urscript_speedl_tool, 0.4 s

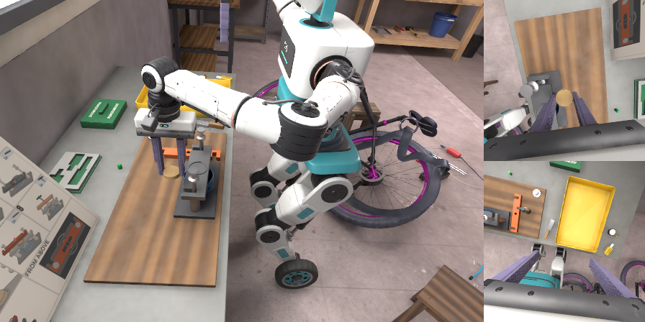R -39 334 1060, 0 100 0, -6 0 100, 128. L -146 532 568, 0 100 -1, -100 0 1, 41. Base. Camera 656, 4 65 76, 100 -7 0

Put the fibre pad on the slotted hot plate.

speedl(in_tool([0.000, 0.000, 0.000, 0.00, 0.00, 0.00]), a=5) # right
rq_move(0) # right
speedl(in_tool([-0.091, -0.140, -0.021, 0.00, 0.00, 0.00]), a=5) # left
rq_move(192) # left
set_base([0.000, 0.000, 0.000])
